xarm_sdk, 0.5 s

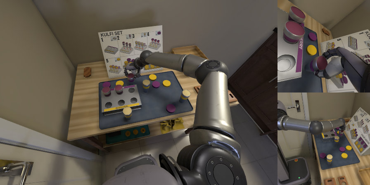R 605 -144 891, 0 0 -100, 77 64 0, 40, tips 13 12 104, 20 64 105, 6 63 105, -8 34 52. Base. Head -19 55. Camera 119 -26 1425, 54 -19 -82, -33 -94 0
arm.set_servo_cartesian([605.2, -143.7, 890.9, 179.9, 0.0, 130.1])
arm.set_gripper_position(418)
arm.move_thumb(12.7, 11.6, 104.4)
arm.move_index(20.0, 64.2, 105.1)
arm.move_middle(5.6, 63.5, 105.1)
arm.move_ring(-8.3, 34.0, 52.3)
base.move(0.0, 0.0, 0.0)
head.move(-19.5, 55.2)

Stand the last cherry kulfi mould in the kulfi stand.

arm.set_servo_cartesian([601.0, -142.2, 935.8, 179.8, 0.0, 130.1])
arm.set_gripper_position(262)
arm.move_thumb(13.7, 27.7, 102.4)
arm.move_index(19.0, 55.4, 104.2)
arm.move_middle(5.5, 55.5, 103.1)
arm.move_ring(-8.3, 34.0, 49.2)
base.move(-0.3, -0.2, 0.0)
head.move(-19.4, 55.1)
